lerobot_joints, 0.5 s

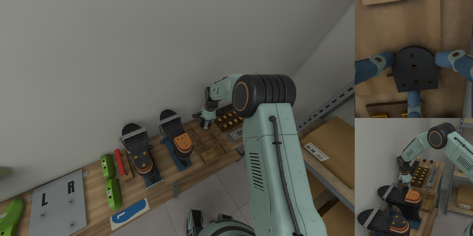R joints -11 50 81 -2 42 16, 555 115 806, -1 0 -100, 100 -5 -1, 56, tips 0 -35 147, 31 18 147, -31 18 146. Torso joints 278. Base. Camera 46 221 1519, 59 9 -80, 14 -99 0
{"j1.pos": -11.2, "j2.pos": 50.1, "j3.pos": 80.7, "j4.pos": -2.2, "j5.pos": 42.2, "j6.pos": 15.6, "grip.pos": 39, "thumb_x.pos": 0.0, "thumb_y.pos": -35.4, "thumb_z.pos": 146.8, "index_x.pos": 31.4, "index_y.pos": 18.3, "index_z.pos": 146.5, "middle_x.pos": -30.6, "middle_y.pos": 18.1, "middle_z.pos": 146.4, "t1.pos": 277.8, "forward.pos": 0.0, "left.pos": 0.0, "turn_left.pos": 0.0}

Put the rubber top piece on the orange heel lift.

{"j1.pos": -11.9, "j2.pos": 41.9, "j3.pos": 83.4, "j4.pos": -2.1, "j5.pos": 47.9, "j6.pos": 15.1, "grip.pos": 28, "thumb_x.pos": 0.0, "thumb_y.pos": -29.2, "thumb_z.pos": 145.3, "index_x.pos": 24.2, "index_y.pos": 13.7, "index_z.pos": 144.8, "middle_x.pos": -24.7, "middle_y.pos": 14.4, "middle_z.pos": 144.7, "t1.pos": 277.9, "forward.pos": -0.2, "left.pos": -0.1, "turn_left.pos": 0.0}
